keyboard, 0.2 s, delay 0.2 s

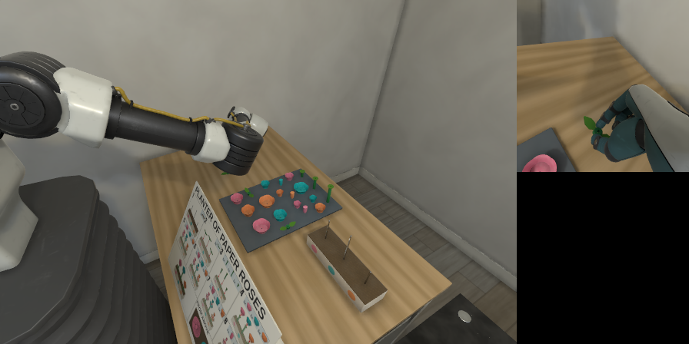R -148 595 745, -11 98 -18, -85 0 53, 2, tips 15 34 124, 16 58 126, 6 43 72, -10 41 64, -21 39 58. Base. Camera 697, -3 63 77, 100 5 0

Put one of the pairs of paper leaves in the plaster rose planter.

> x2 B 8 18 -5.9
